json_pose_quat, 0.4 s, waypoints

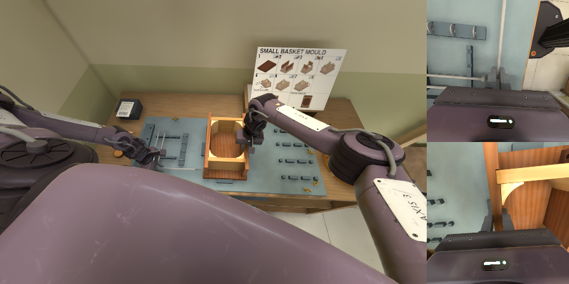R 499 39 141, 0 0 -100, -37 93 0, 18. L 258 378 76, 8 -20 -98, -93 -38 0, 6. Base. Head 25 60. Camera 116 32 823, 45 20 -87, 42 -91 0
{"right": {"position": [0.499, 0.039, 0.141], "rotation": [0.002, 0.190, -0.982, -0.001], "gripper": 0.018}, "left": {"position": [0.258, 0.378, 0.076], "rotation": [0.061, 0.825, -0.555, 0.092], "gripper": 0.006}, "base": [0.000, 0.000, 0.000], "head": [0.429, 1.056]}

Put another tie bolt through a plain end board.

{"right": {"rotation": [0.002, 0.190, -0.982, -0.003], "gripper": 0.000}, "left": {"position": [0.262, 0.365, 0.073], "rotation": [0.061, 0.824, -0.556, 0.092], "gripper": 0.000}, "head": [0.427, 1.056]}
